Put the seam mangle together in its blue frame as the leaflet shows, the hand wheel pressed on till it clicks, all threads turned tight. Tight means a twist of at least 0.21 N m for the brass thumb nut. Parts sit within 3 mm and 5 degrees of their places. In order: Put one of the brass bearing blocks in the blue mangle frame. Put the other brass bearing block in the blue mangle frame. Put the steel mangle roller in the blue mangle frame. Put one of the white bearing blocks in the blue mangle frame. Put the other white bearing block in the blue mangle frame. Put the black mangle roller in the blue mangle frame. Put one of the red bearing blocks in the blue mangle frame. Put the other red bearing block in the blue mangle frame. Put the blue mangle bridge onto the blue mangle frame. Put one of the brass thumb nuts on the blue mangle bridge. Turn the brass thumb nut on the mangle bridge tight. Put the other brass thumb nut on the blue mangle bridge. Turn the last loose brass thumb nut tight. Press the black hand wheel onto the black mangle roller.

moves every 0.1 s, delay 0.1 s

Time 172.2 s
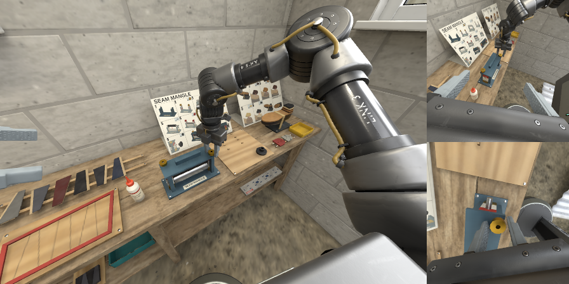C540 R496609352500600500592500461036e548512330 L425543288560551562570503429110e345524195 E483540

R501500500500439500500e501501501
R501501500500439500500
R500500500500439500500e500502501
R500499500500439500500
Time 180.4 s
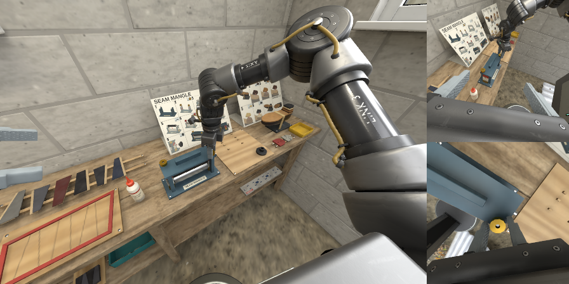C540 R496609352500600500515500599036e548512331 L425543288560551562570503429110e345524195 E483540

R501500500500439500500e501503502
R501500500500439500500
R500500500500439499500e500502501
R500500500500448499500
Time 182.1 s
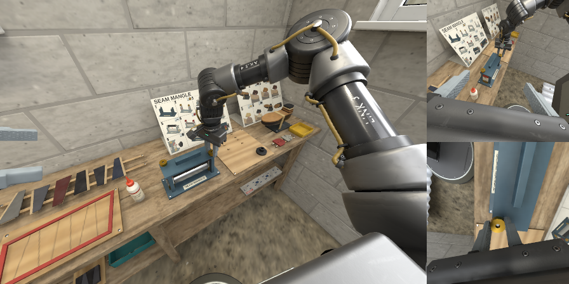C540 R496609352501600500433500574027e549514332 L425543288560551562570503429110e345524195 E483540

R500500500500557501500
R500500500500557501500
R500500500500556500500
R500500500501557500500
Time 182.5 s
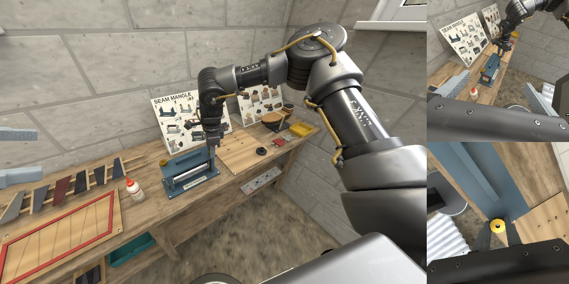C540 R496609352501600500502500600027e551519334 L425543288560551562570503429110e345524195 E483540

R500501500501557500500e503508504
R500501500501557500500e501502501
R500501501501556500500e500498499
R500501501501556500500
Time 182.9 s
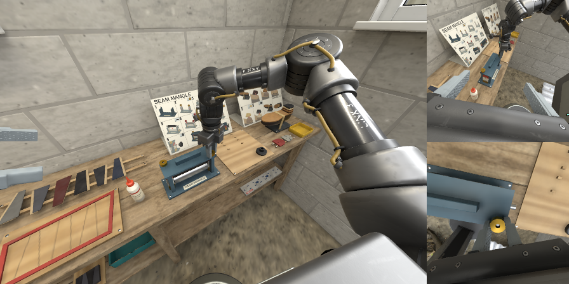C540 R496609352501600499563500577027e552521335 L425543288560551562570503429110e345524195 E483540

R500501501501557500500e500498499
R500501501501557500500
R500501501501556499500e499500500
R501501501501557499500e499498499
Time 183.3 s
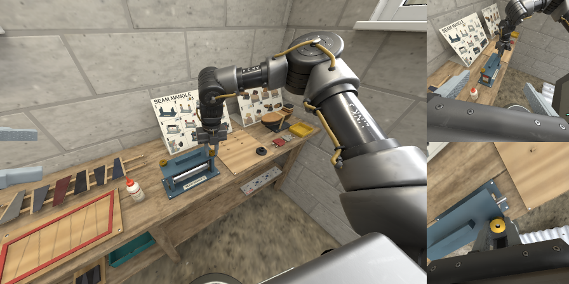C540 R496609352500600499599500513027e552521335 L425543288560551562570503429110e345524196 E483540

R501501501501557499500
R501501501501556499500e498498499
R501501501501545499500e498497499
R501501501501533499500
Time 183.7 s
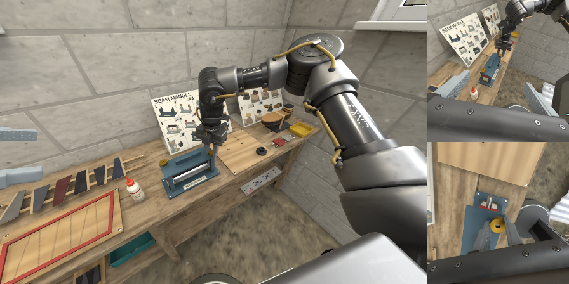C540 R496609352500600500582500442027e552521335 L425543288560551562570503429110e345524196 E483540

R501501501501523499500
R501501501500520499500
R501500501500519499500
R501500501500520500500
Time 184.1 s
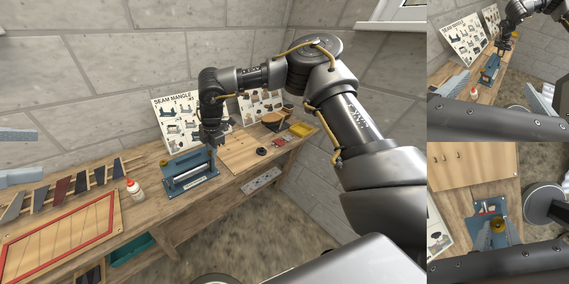C540 R496609352500600500552500414027e552522336 L425543288560551562570503429110e345524196 E483540

R501500501500520500500e499496498
R501500501500520499500e497492496
R501500500500519499500
R501500500500519500500
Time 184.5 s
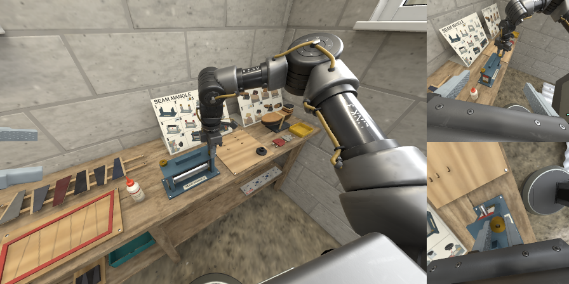C540 R496609352500600500527500404027e552520335 L425543288560551562570503429110e345524196 E483540

R501500500500520500500
R501500500500520500500
R501500500500520500500e499502501
R501500500500519500500
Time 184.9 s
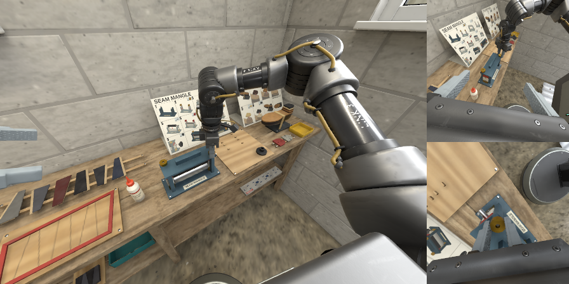C540 R496609352500600500505500400027e552521335 L425543288560551562570503429110e345524195 E483540

R501500500500516500500
R501500500500512500500e499498499
R500500500500498500500e500500500
hold
